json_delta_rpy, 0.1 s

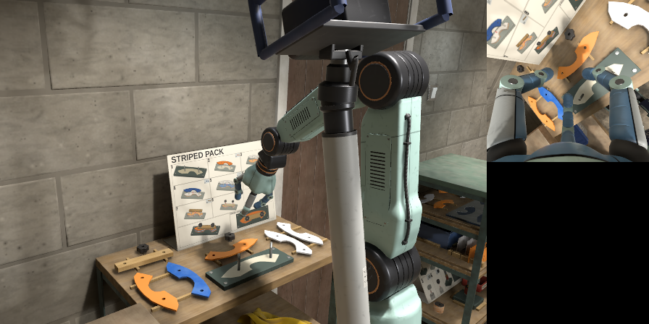R 405 -80 1034, 52 -10 -85, -86 -6 -51, 51, tips 0 -33 147, 29 17 147, -29 17 147. Base. Camera -340 767 1480, 64 -72 -27, -74 -67 2

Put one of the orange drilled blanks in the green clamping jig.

{"arm": {"position": {"x": 0.8, "y": -0.3, "z": -9.3}}}
